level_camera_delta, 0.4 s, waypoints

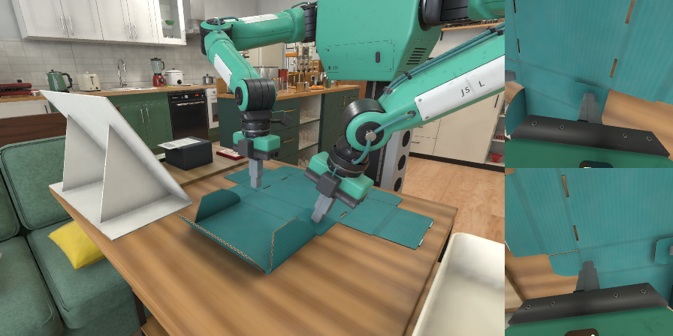R 4 260 606, -1 100 0, 73 1 -68, 0. L 130 283 481, -25 94 23, 68 34 -64, 0. Base. Camera 303, -1 35 94, 100 2 0

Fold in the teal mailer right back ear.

R436501560500501500500 L502509501500500499501 B500500500
